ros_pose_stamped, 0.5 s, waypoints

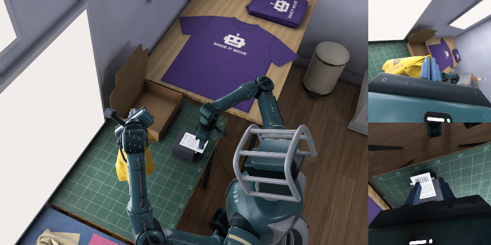R 352 -224 167, 0 0 -100, 0 100 0, 45. L 502 78 605, 46 -73 -50, -51 -69 51, 2. Base. Camera 67 729 1579, 23 -56 -79, -89 -45 6
right_pose: {position: {x: 0.3518, y: -0.2235, z: 0.1672}, orientation: {x: 0.000, y: -1.000, z: 0.000, w: 0.000}}
right_gripper: {position: 0.0449}
left_pose: {position: {x: 0.5020, y: 0.0781, z: 0.6048}, orientation: {x: 0.853, y: -0.157, z: 0.339, w: 0.364}}
left_gripper: {position: 0.0023}
base: {forward: 0.0000, left: 0.0000, turn_left: 0.000}

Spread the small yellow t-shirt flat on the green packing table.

right_pose: {position: {x: 0.3515, y: -0.2234, z: 0.1675}, orientation: {x: 0.000, y: -1.000, z: 0.000, w: 0.000}}
right_gripper: {position: 0.0444}
left_pose: {position: {x: 0.5010, y: 0.0829, z: 0.6261}, orientation: {x: 0.853, y: -0.156, z: 0.341, w: 0.364}}
left_gripper: {position: 0.0004}
base: {forward: 0.0000, left: -0.0001, turn_left: 0.000}
